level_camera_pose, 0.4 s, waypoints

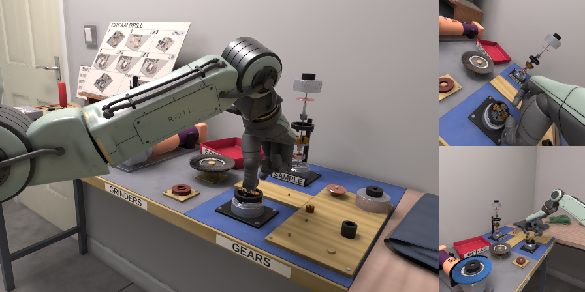R 90 263 606, 0 100 0, 50 0 87, 14, tips 22 33 128, 23 80 130, 8 52 88, -13 49 79. Base. Camera 324, 1 30 95, 100 -5 0
R523566402500600500550500587014t500500500i500500500m500500500r500500500 B500500500

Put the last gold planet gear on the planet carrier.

R525566401500600500554500584014t500499501m499500501r500500501
